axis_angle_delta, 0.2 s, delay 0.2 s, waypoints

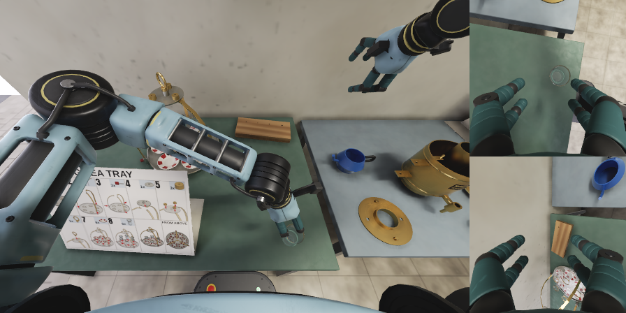R 580 -330 411, 64 0 -77, -77 0 -64, 68, tips 19 -42 131, 19 42 131, -19 40 131, -19 -40 131. L 295 -142 172, 5 -38 -93, -99 -15 1, 68, tips 18 42 131, 19 -42 131, -19 -42 131, -19 42 131. Base. Head 0 52. Camera 128 -2 637, 61 0 -79, 0 -100 0

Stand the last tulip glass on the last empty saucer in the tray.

right position: 0.0 0.1 0.0; rotation: -0.76 0.65 0.03 0.7; gripper: 6.7; thumb: 0.0 0.0 0.0; middle: 0.0 0.0 0.0; ring: 0.0 0.0 0.0
left position: -2.9 -3.3 -5.9; rotation: -0.30 -0.09 -0.95 9.7; gripper: 6.8; thumb: 0.0 0.0 0.0; index: 0.0 0.0 0.0; middle: 0.0 0.0 0.0; ring: 0.0 0.0 0.0
base: 0.0 -0.1 0.0
head: 0.1 0.5
